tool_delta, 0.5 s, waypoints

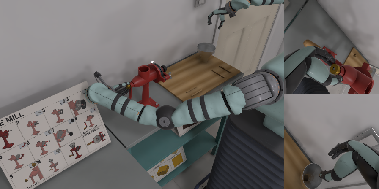R 395 668 1315, -6 100 8, -75 -10 66, 44, tips 12 11 104, 20 68 105, 5 67 105. L -65 769 916, 78 0 63, 20 -94 -26, 36, tips 12 -15 104, 20 -64 105, 5 -63 105. Base. Camera 1779, 0 67 75, 100 0 0

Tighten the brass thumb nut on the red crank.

R500500500500500500500m500501500 L500499501500500501489t500494500i500506500m500507500 B500499500
